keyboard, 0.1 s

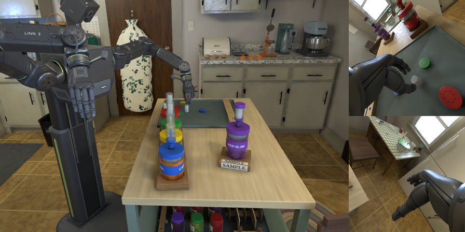R -248 262 688, 0 100 0, 32 0 -95, 81, tips 13 -10 103, 18 89 104, 3 90 105, -11 90 102, -24 88 86. L 61 518 1428, 0 100 0, -20 0 98, 35, tips 13 -16 104, 20 -63 105, 5 -63 105, -8 -34 55, -18 -33 50. Base. Camera 1447, -1 39 92, 100 2 0

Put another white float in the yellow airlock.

L> a1 f4
